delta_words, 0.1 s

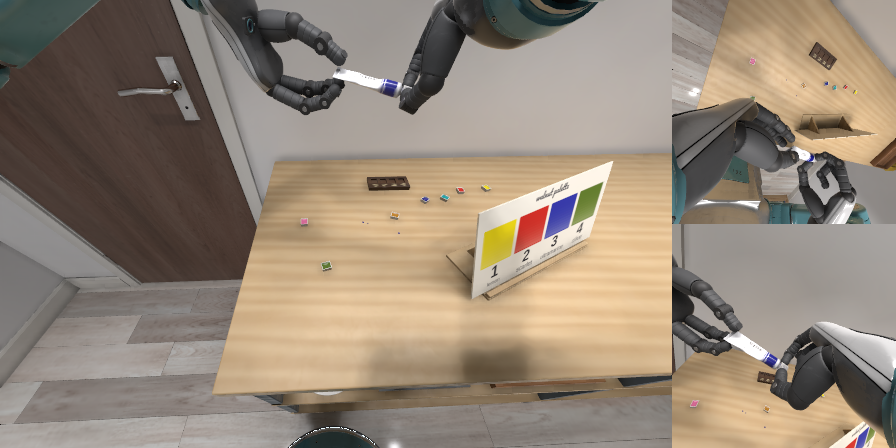R 83 96 294, -28 90 33, 28 -25 93, 1, tips 18 35 106, 19 57 109, 6 45 63. L -4 72 315, 96 14 -25, 13 -99 -7, 15, tips 15 -32 124, 24 -60 126, 7 -63 126. Base. Head 3 47. Camera 1200, 0 73 68, 100 0 0

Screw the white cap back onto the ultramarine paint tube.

R left 1 close 1t502516490i502484489m500500500 L right 1 tipaway 0 close 9t500496500i500507500m500506500 B500500500
